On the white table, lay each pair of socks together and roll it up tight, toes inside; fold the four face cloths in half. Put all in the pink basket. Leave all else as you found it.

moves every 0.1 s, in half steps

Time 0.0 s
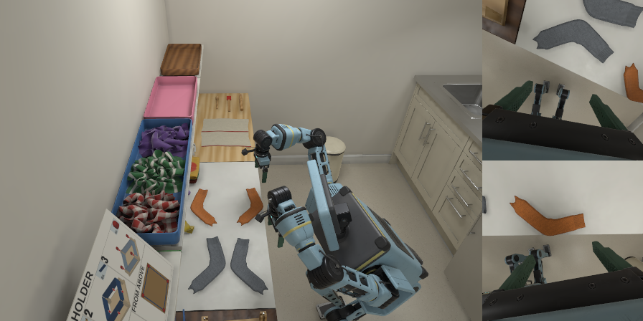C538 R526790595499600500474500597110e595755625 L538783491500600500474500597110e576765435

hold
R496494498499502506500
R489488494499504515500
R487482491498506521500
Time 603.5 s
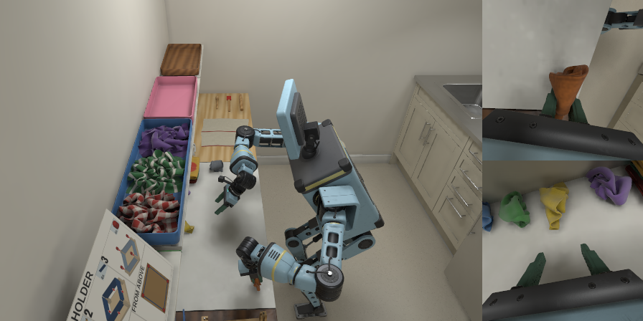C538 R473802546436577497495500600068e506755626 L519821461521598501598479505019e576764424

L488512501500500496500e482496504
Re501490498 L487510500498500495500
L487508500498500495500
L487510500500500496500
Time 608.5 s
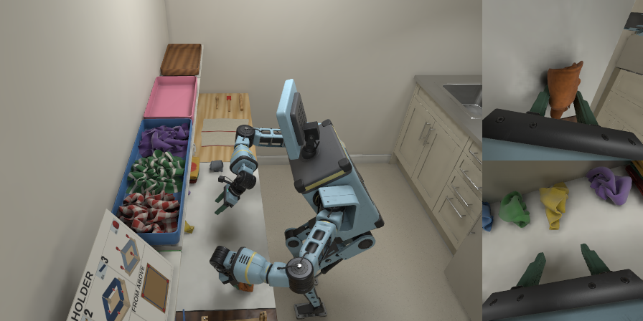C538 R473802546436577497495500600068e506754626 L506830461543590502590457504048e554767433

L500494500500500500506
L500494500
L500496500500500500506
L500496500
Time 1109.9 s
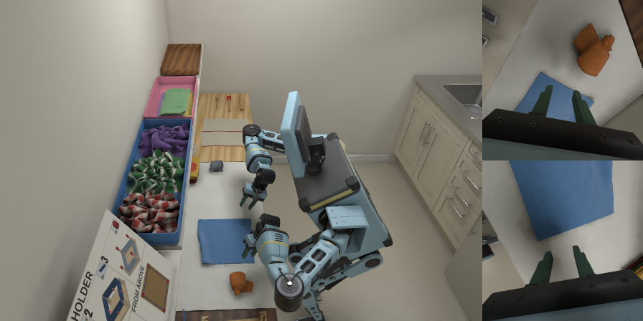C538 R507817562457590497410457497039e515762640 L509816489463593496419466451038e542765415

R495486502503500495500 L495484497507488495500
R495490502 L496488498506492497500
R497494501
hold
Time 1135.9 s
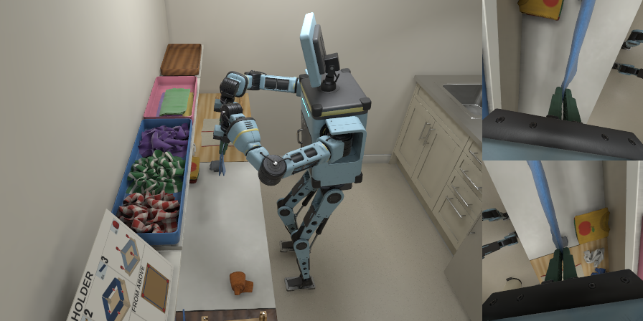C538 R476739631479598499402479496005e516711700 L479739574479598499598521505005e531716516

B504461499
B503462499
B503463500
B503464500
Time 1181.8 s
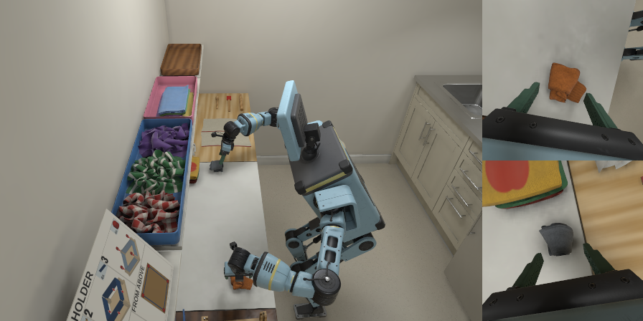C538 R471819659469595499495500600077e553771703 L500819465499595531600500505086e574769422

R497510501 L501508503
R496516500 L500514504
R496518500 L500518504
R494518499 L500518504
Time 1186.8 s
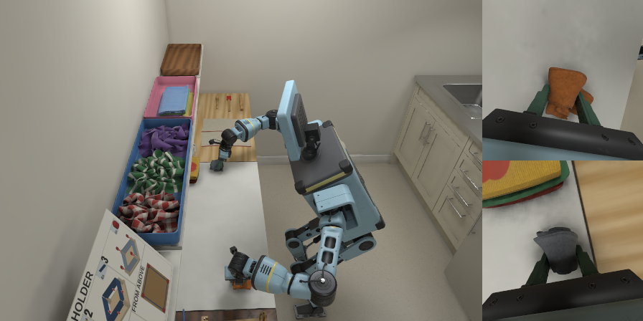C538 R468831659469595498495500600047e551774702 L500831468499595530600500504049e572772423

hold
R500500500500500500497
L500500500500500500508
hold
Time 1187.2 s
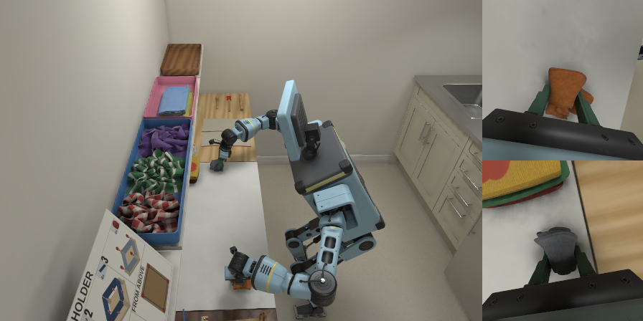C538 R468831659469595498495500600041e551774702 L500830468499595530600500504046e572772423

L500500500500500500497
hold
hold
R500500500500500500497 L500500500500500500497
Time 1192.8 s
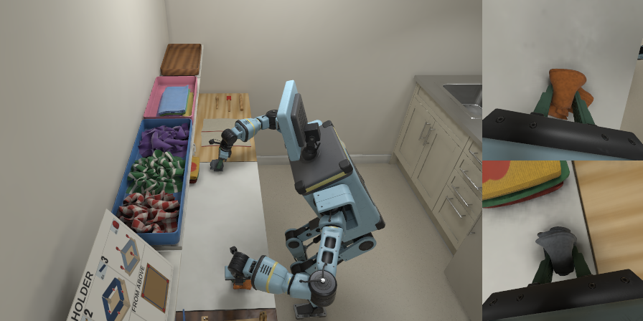C538 R468831659469595498495500600033e551774702 L500830468499595531600500504035e572772423

hold
R500500500500500500497
L501502498500500500497
hold
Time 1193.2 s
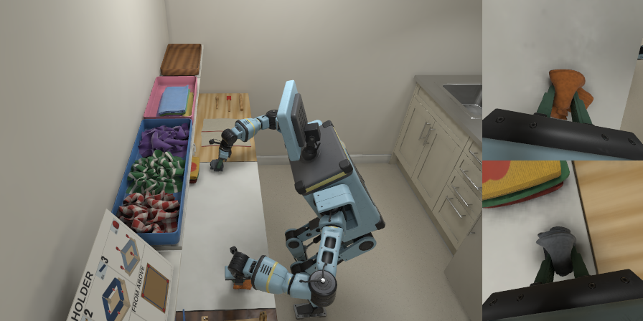C538 R468831659469595498495500600028e551774702 L500830468499595531600500504029e572772423

L500500500
R500502500500500500497 L500500500500500500497
R500502500500500500496
L500500500500500500497
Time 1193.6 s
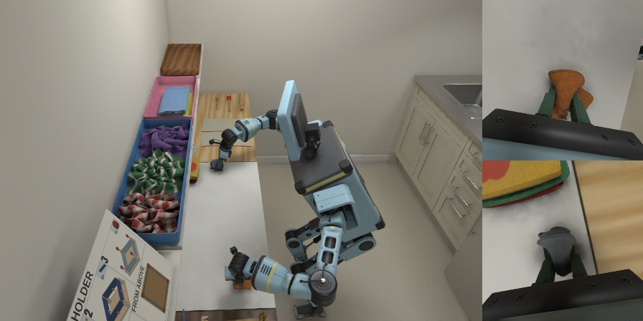C538 R468831659469595498495500600025e551774702 L500830468499595531600500504026e573772423

R500500500500500500497
L500500500500500500497
hold
hold
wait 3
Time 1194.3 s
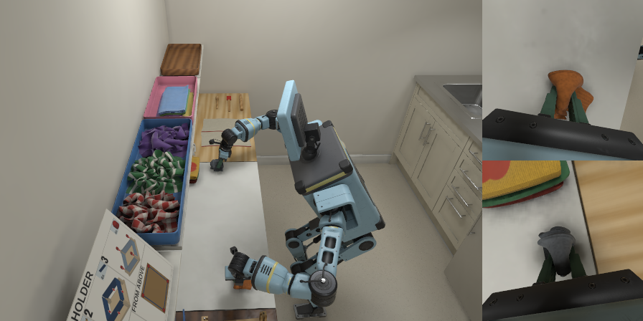C538 R468831659469595498495500600023e551774702 L500830468499595531600500504021e573772423

R500500500500500500504
R500500500500500500512
hold
R498500499501500498507
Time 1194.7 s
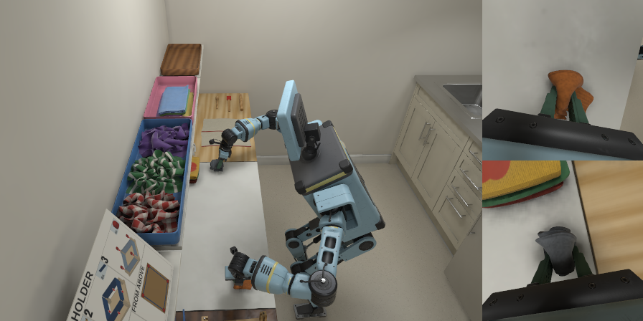C538 R468831659469595498495500600041e551774702 L500830468499595531600500504021e573772423

hold
R499498497500500500508
hold
R500498500500500500508
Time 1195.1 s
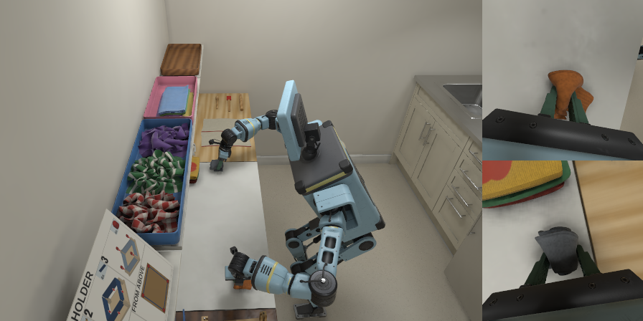C538 R468831659469595498495500600056e550775701 L500830468499595531600500504021e573772423

R500498500
R501498498500500500508
R501496498
R500496500500500500508
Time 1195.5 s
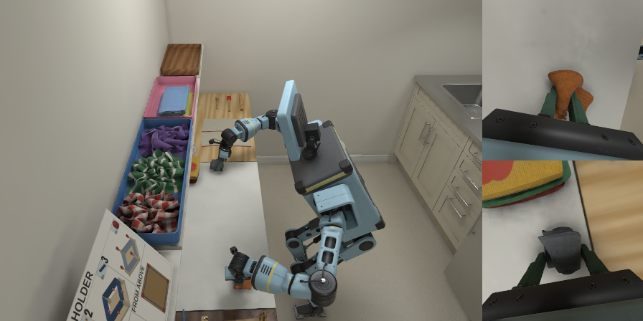C538 R468830659469595498495500600073e550774701 L500830468499595531600500504021e573772423

hold
R501498498500500500504
hold
hold
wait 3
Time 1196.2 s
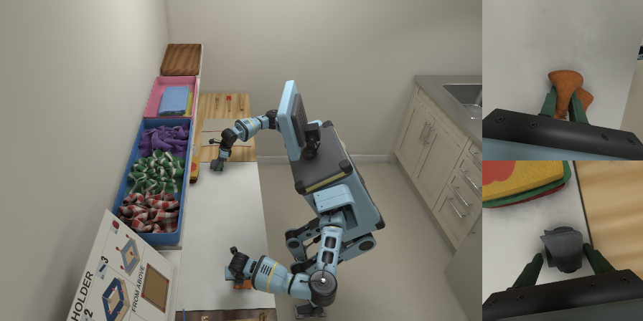C538 R468830659469595498495500600078e550774701 L500830468499595531600500504021e573772423

R504488500 L497488501
R509476500 L495474502
R512464499500502500500 L494460503
R513456498 L495450504497502501500
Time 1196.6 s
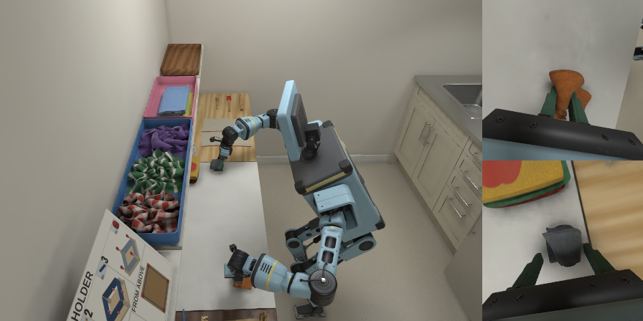C538 R469825659469595499496500600078e552773702 L499825468499595531600500504021e572771423

R514452496 L494446506495506502500
R514452496 L496446507493508501500
R512452495 L497448510493508501500
R511452492 L498450512494508503500
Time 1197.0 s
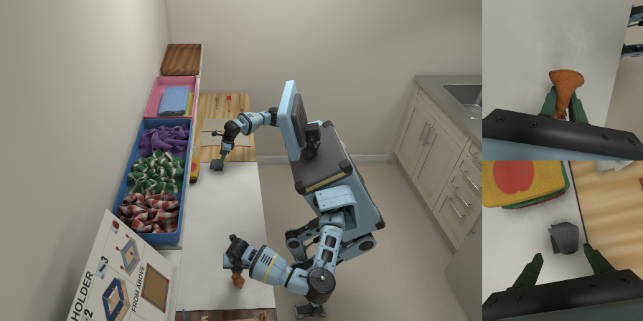C538 R472815658469595499496500600078e553770703 L498813470499597526600501499021e569769424

R512458490497500496500 L499456515495514504500
R512460486494502494497 L500460521494520506500
R512466482489506492500 L500466525494524506500
R513470475483508486500 L500468530494528508500
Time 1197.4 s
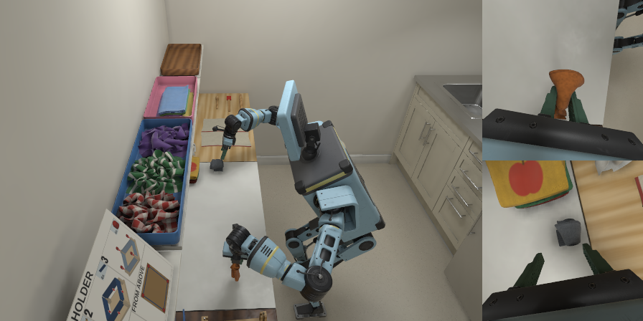C538 R475806655473596495498505600075e552768703 L498805474498597522599505486021e565768425

R512472473479508484497 L501472532495528509500e480488507
R511474472479510484500e488492493 L503474533495528509500
R512476473479510484497e489490494 L503474533495530509500
R512474470479510484500e489494494 L501472532495530509500
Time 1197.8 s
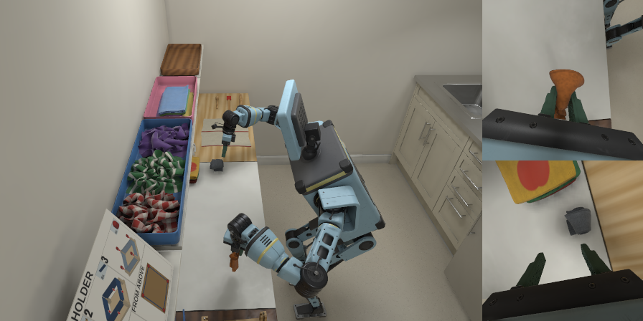C538 R478800649483597481507520598069e549766702 L498798481496598519593511464021e561765427

R513476471479510484500e488498493 L503474533495528509500
R512472473479510484497e489498494 L501472532495528509500
R512472473479508484500e491498495 L503474533495530509500
R512472470479508484497e493496496 L503474533495530509500
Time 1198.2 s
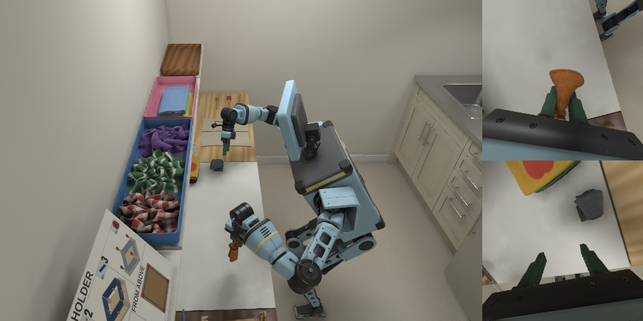C538 R481794643493594467517533593066e547766700 L499793488493598516582515444021e556764429

R512474470479510484500 L501474532495528509500
R512474470479510484497 L500474534495528509500
R512474470479510484500 L502474535495530509500
R513474471481512485500 L503476533494530508500
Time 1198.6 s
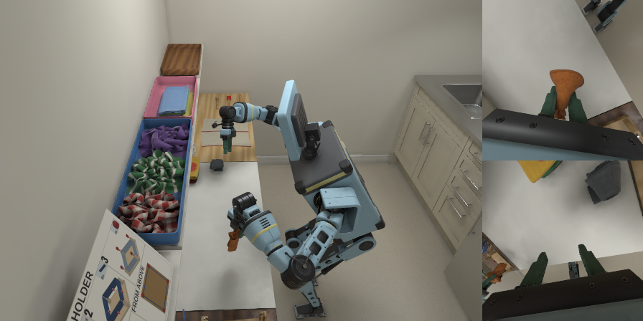C538 R483788636501588453528544585060e546766699 L499787495490598514567517427021e550762433

R513476471482514483500 L502478535496530507500
R511478472485514485500 L500482534497528505500
R506486480491510491500 L500490521499516502500
R504494493496504498497 L501496507
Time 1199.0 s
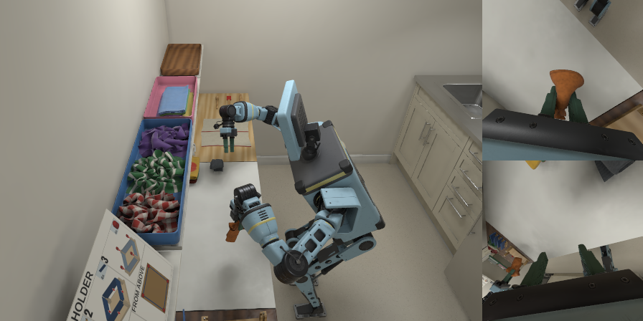C538 R486784631505583444541549577060e545766699 L499783502489598513551517416021e545761436

R500500500498500499497
R500500500500500500497 L500500500500500500500
hold
R500500500
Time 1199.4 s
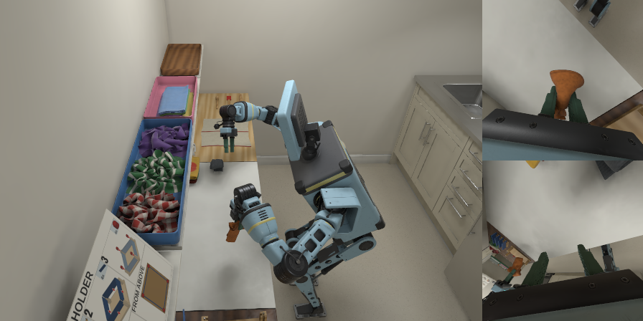C538 R486784630505583444541549576057e545766699 L499783502489598513551517416021e545761436

hold
hold
hold
hold
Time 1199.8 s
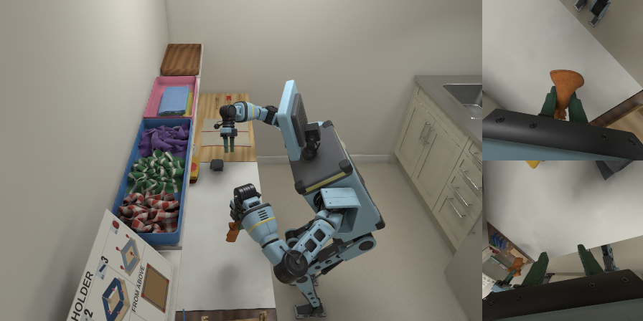C538 R486784630505583444541549577057e545766699 L499783502489598513551517416021e545761436

hold
R505490487492506494500 L501494514499514502500
R510482473487514486500 L502486530496526503500
R513478468486516484500 L502484539495530504500
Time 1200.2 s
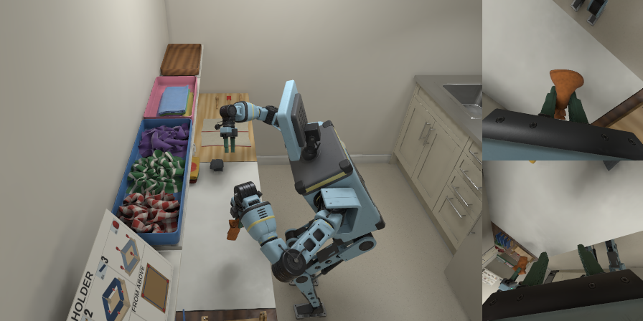C538 R487782628506580440547551572057e545766699 L499782505489598513543517411021e543760438

R514476469486516484497 L503484538497530505500
R513476466483518484496 L502484535497530505500e481478519
R513478468483518484500 L502486535498530504500e482470520
R512478470483516484500 L503484538496530503500e482472520
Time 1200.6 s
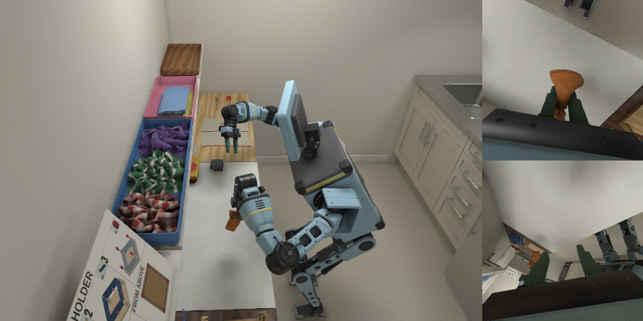C538 R490777621507571430562551559053e546767700 L500778513489598513521515403021e538756443

R512476470483516484500 L503484538497530505500e477486526
R513476468486516484500 L501484537497530505500e476488528
R513480468486516484497 L501488537496530503500e476490528
R510476469483516484496 L501484537498530504500e483478527
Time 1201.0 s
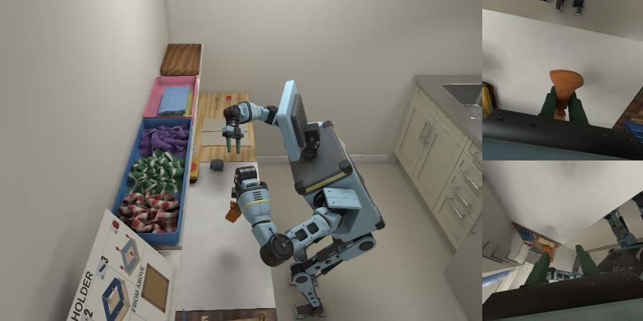C538 R493772614506563422575549545050e547767700 L500775521489599513498513401021e533753449

R510482469484516483500 L502486535498530504500e488472523
R509484466485514481500e502498501 L502488535497530505500e487476525
R509486466486512479500 L502490535497530505500e482486529
R509488466487510477500 L501492537498530504500
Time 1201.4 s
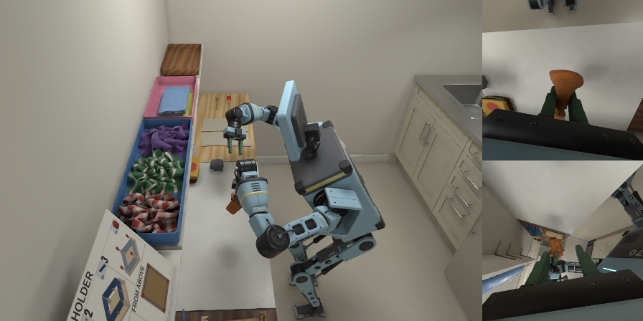C538 R495768607505553415586541531049e547766701 L500772529489598513475510404021e529748454

R509492466487510477500 L500496534496530503500
R507490465487510477500 L500496534498530504500
R509490466487510477500 L500496534498530504500
R509490466487510477500 L500496534498530504500
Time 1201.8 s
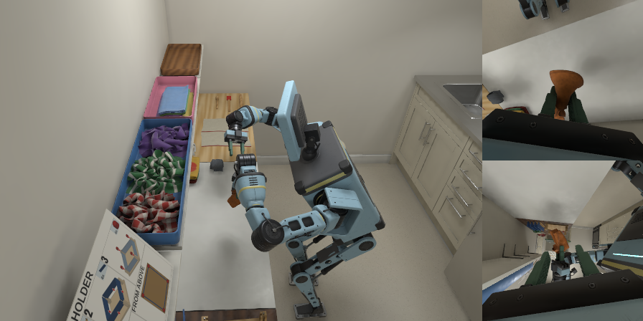C538 R497766599507544410594528521049e546768699 L500771537490599514454507412021e525748461

R506488467487510477500 L502496535497530505500
R506488467486510479500 L502496535497530505500
R509490466486510479500 L500496534496530503500
R509490466487510477500 L500496534496532503500e487490532
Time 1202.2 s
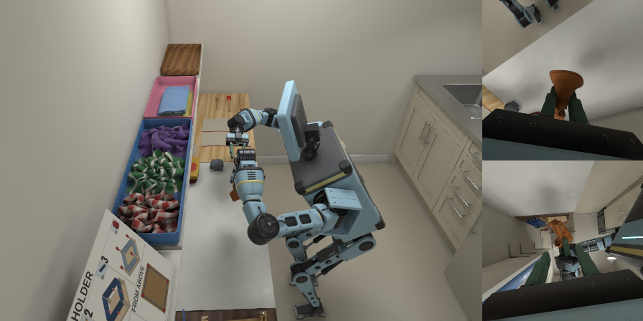C538 R499764592507534406598513512049e544769699 L500771544490599513434504425021e522747468

R506490467489510478500 L501496532498530504500
R504492475491508484500 L502496526498524504500
R504496484492506489500 L501498519499516502500
R502496492497504494500
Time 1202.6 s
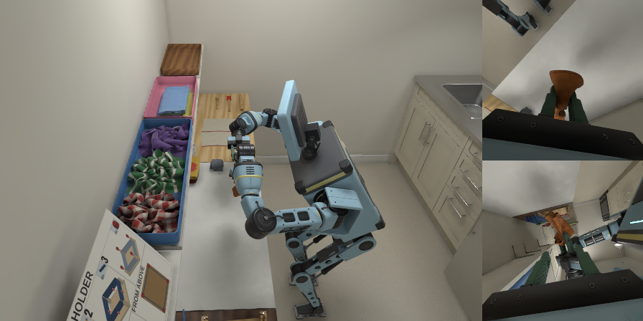C538 R500762586505526404600501505049e544770698 L500770550491599513422501438021e520746473

hold
hold
hold
hold
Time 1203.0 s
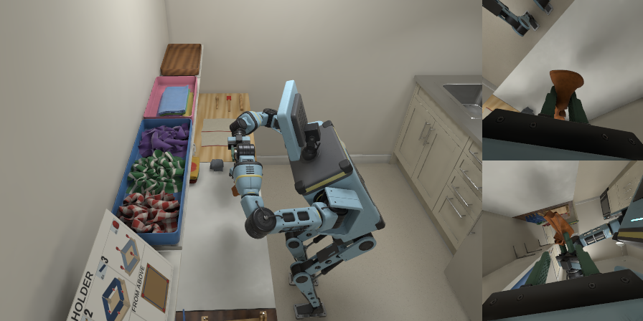C538 R500762586505526404600499505049e543770698 L500770550491599514421501438021e520746473

hold
hold
hold
hold
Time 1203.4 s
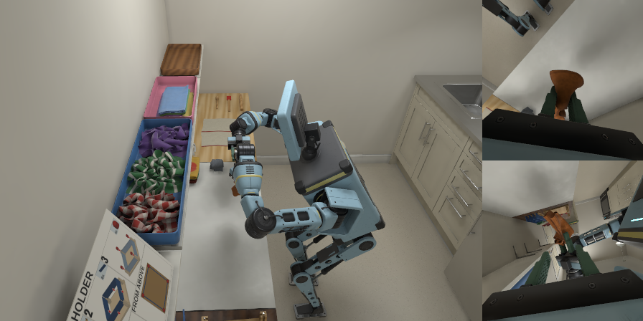C538 R500762586505526404600500505049e543770698 L500770550491599514421501438021e520746473

hold
hold
R497502505501498503500 L500502500500494500500
R496504512502496508503 L499502497501484498500
R497506519507494513500 L498502495501476498500
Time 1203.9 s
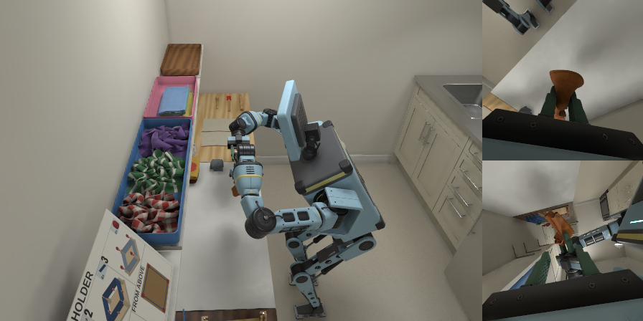C538 R500762587505527404600502506049e544770698 L500770550490599513425502434021e520746473

R495508522509494516504 L498502492504470497500
R494508524509492516500 L498502490504466497500
R494508524509492516500 L498502490504466497500
R494508524509492516500 L500504491501466498500
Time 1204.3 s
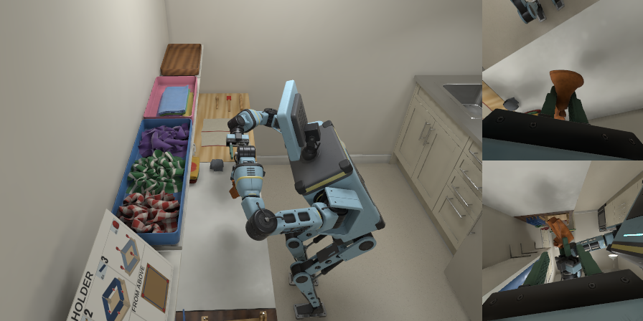C538 R498764592507534406598514512053e544769698 L500770548489598513443505418021e521746471

R496508525509492516500 L500504491501466498500e506488492
R496508525509492516500 L499502493502468496500
R494508524509494516503e508490506 L498502492504468497500
R494508524509494516500 L498502492504466497500
